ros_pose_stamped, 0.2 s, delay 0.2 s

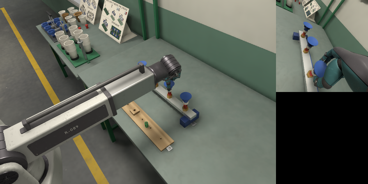R 707 266 149, -1 0 -100, 49 87 0, 45, tips 15 13 122, 24 75 123, 6 70 122, -8 28 66, -17 30 57. Base. Camera 396 -449 862, 14 71 -69, 94 -32 -13
pose: {position: {x: 0.7069, y: 0.2657, z: 0.1489}, orientation: {x: -0.254, y: -0.967, z: 0.001, w: 0.004}}
gripper: {position: 0.0447}
thumb: {thumb_x: 0.0149, thumb_y: 0.0125, thumb_z: 0.1220}
index: {index_x: 0.0236, index_y: 0.0748, index_z: 0.1229}
middle: {middle_x: 0.0063, middle_y: 0.0697, middle_z: 0.1218}
ring: {ring_x: -0.0077, ring_y: 0.0283, ring_z: 0.0659}
little: {little_x: -0.0168, little_y: 0.0305, little_z: 0.0571}
base: {forward: 0.0000, left: 0.0000, turn_left: 0.000}

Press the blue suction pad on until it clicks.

pose: {position: {x: 0.7069, y: 0.2653, z: 0.1636}, orientation: {x: -0.254, y: -0.967, z: 0.002, w: 0.004}}
gripper: {position: 0.0786}
thumb: {thumb_x: 0.0149, thumb_y: -0.0013, thumb_z: 0.1221}
index: {index_x: 0.0235, index_y: 0.0929, index_z: 0.1220}
middle: {middle_x: 0.0064, middle_y: 0.0934, middle_z: 0.1226}
ring: {ring_x: -0.0083, ring_y: 0.0295, ring_z: 0.0750}
little: {little_x: -0.0174, little_y: 0.0312, little_z: 0.0665}
